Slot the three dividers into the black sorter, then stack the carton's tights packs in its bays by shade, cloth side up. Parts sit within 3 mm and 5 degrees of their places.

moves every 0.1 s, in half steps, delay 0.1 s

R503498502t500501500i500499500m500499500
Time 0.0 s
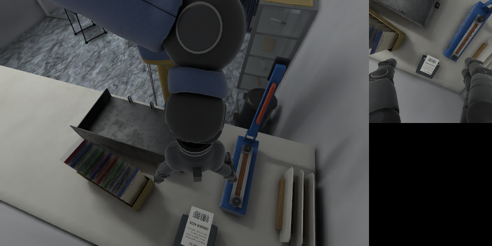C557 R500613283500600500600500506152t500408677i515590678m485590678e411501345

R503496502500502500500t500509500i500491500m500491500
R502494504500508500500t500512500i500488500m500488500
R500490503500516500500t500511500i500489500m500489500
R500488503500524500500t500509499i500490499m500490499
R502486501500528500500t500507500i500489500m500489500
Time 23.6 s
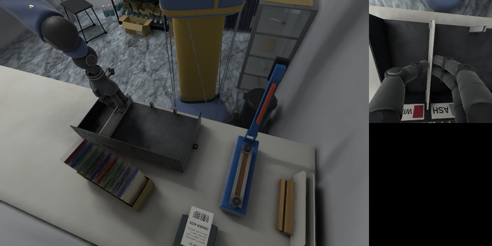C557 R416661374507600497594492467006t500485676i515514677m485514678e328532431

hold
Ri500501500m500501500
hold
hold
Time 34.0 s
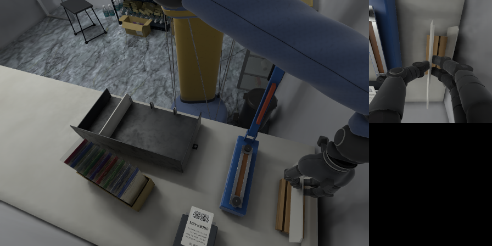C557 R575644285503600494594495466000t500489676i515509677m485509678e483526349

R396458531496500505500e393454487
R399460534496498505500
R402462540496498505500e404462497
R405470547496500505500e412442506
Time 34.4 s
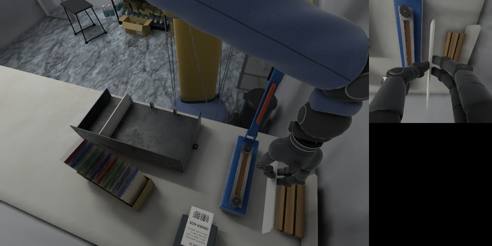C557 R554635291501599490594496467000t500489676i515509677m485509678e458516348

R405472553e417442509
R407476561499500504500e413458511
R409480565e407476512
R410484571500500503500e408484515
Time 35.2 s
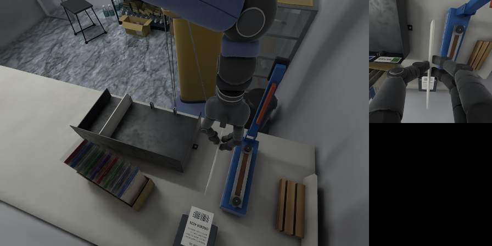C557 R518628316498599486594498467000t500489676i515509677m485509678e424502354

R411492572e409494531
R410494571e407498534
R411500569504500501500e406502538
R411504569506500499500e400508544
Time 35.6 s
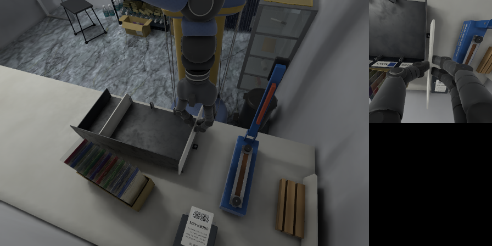C557 R496626332497599486594498467000t500489676i515509677m485509678e399500363

R411508569506502499500e400514546
R409510568507502497500e397516554
R411512566507500497500
R409514565507500497500
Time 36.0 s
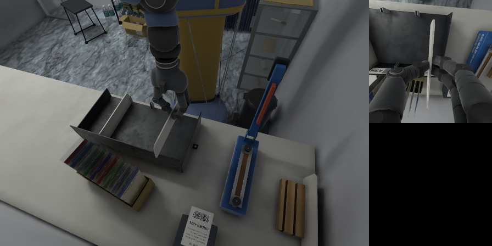C557 R480628345499599489594497467000t500489676i515509677m485509678e384501371

R409514565507500497500
R411516566508500496500e398524580
R414516564508500496500
R426518555507502497500e412542577
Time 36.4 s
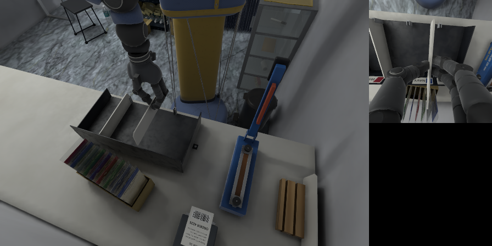C557 R461632358502600494594496467000t500489676i515509677m485509678e362506387

R438524544e429550565
R453532531503500500500e449542550
R470538518503500500500
R486540509
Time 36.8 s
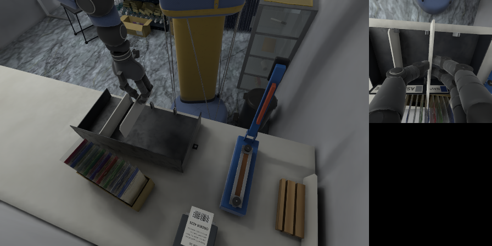C557 R446639368505600497594495466000t500489676i515509677m485509678e347516401

R496536502
R501530498
R501518498
R502508501
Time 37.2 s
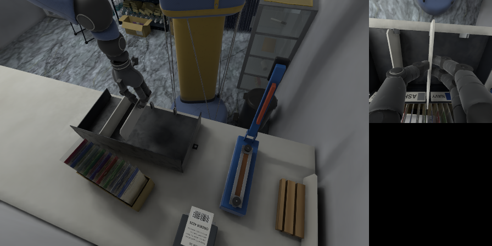C557 R445646369505600498594495466000t500489676i515509677m485509678e347520401

hold
hold
hold
hold
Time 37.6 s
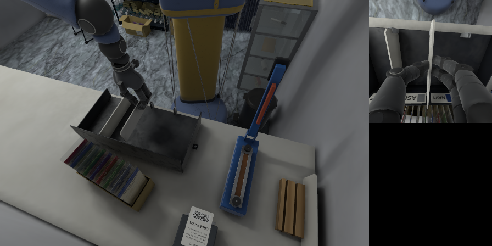C557 R445647368505600498594495466000t500489676i515509677m485509678e347521400

hold
R504498501
hold
R504496501
hold
R503496502
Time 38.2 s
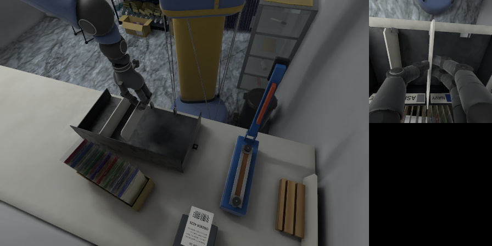C557 R445647368505600498594495466000t500489676i515509677m485509678e347520400

hold
R502498501
hold
R501498498
R501500496
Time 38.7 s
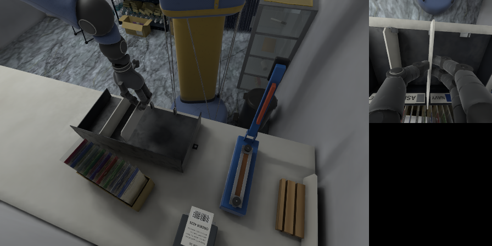C557 R445647368505600498594495466000t500489676i515509677m485509678e347521400

R500500493498500499500
R500500493
R499500492
R499500492498498499500
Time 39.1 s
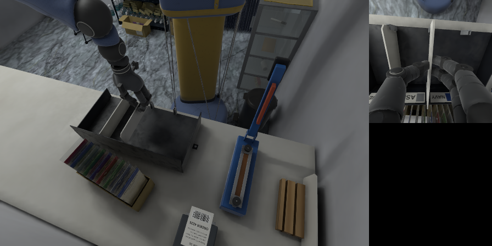C557 R444648366505600497594494466000t500489676i515509677m485509678e347521400

R500502493
R501504496
R503506500
R502506501e499504502
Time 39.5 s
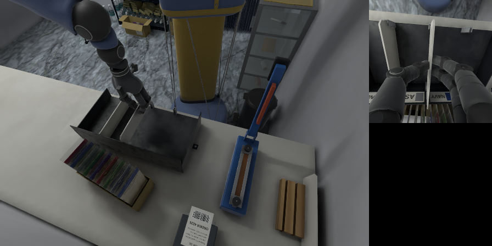C557 R444650364506600497594494467000t500489676i515509677m485509678e347522400

R502508501e500500500
R502508501e499506502
R502510501e499510502
R502508501
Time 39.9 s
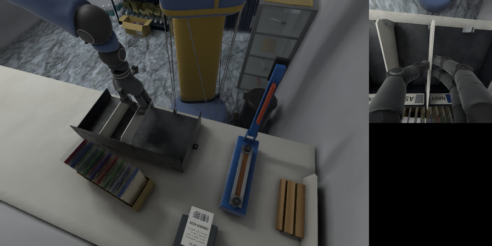C557 R444652364506600497594494467000t500489676i515509677m485509678e347522400

R502508501
R503508502
R503508502
R502508501
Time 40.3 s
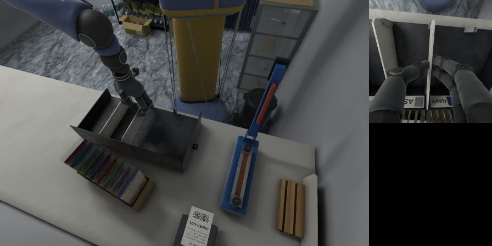C557 R444654364506600497594494467000t500489676i515509677m485509678e347524399

R500508503
R500508503
R502508501
R503508502
